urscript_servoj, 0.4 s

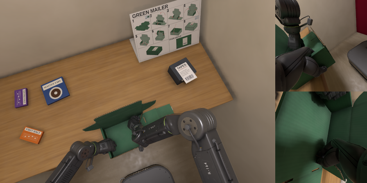R joints 100 7 -145 101 42 -46 65, 505 -84 814, 21 -53 -82, 65 70 -28, 0, tips 12 30 105, 17 41 102, 3 42 104, -11 40 101, -23 42 92. L joints 51 45 -75 98 94 -57 -46, 421 103 819, -14 -1 -99, -3 100 0, 4, tips 15 -31 103, 18 -47 104, 3 -48 104, -11 -49 101, -24 -50 91. Torso joints 736. Base. Camera 354 -27 1788, 32 -11 -94, -35 -94 0
servoj([1.7528, 0.1301, -2.5353, 1.7590, 0.7268, -0.8032, 1.1329]) # right
rq_move(255) # right
set_thumb([0.012, 0.030, 0.105]) # right
set_index([0.017, 0.041, 0.102]) # right
set_middle([0.003, 0.042, 0.104]) # right
set_ring([-0.011, 0.040, 0.101]) # right
set_little([-0.023, 0.042, 0.092]) # right
servoj([0.8883, 0.7864, -1.3044, 1.7033, 1.6407, -1.0007, -0.8114]) # left
rq_move(241) # left
set_thumb([0.015, -0.031, 0.103]) # left
set_index([0.018, -0.047, 0.104]) # left
set_middle([0.003, -0.048, 0.104]) # left
set_ring([-0.011, -0.049, 0.101]) # left
set_little([-0.024, -0.050, 0.091]) # left
set_torso([0.736])
set_base([0.000, 0.000, 0.0000])

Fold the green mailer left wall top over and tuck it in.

servoj([1.7383, 0.1568, -2.4977, 1.7525, 0.7493, -0.8202, 1.0836]) # right
set_thumb([0.014, 0.046, 0.099]) # right
set_index([0.017, 0.040, 0.103]) # right
set_middle([0.004, 0.042, 0.103]) # right
set_ring([-0.010, 0.039, 0.101]) # right
servoj([0.8968, 0.7735, -1.3000, 1.6730, 1.6781, -1.0329, -0.8227]) # left
rq_move(255) # left
set_thumb([0.015, -0.049, 0.096]) # left
set_index([0.017, -0.039, 0.101]) # left
set_middle([0.003, -0.046, 0.103]) # left
set_ring([-0.011, -0.048, 0.100]) # left
set_little([-0.023, -0.050, 0.091]) # left
set_torso([0.735])
set_base([0.000, 0.000, 0.0003])
